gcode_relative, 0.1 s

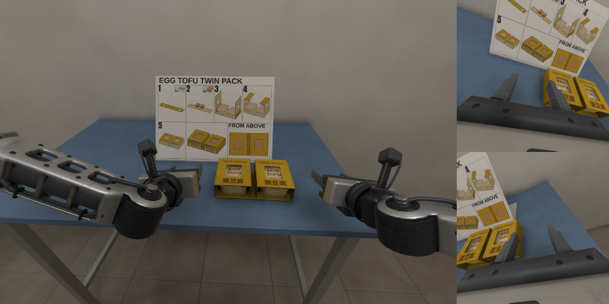R 516 -187 108, 92 10 -37, 6 -99 -10, 60. L 493 168 109, 93 3 -37, 7 -99 11, 60. Base. Camera 128 11 417, 83 11 -55, 13 -99 0

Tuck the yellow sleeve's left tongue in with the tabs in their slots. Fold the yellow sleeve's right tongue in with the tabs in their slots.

T1 G91 G1 X7.8 Y12.1 Z-3.4 A-0.9 B3.4 C0.5 S35.6
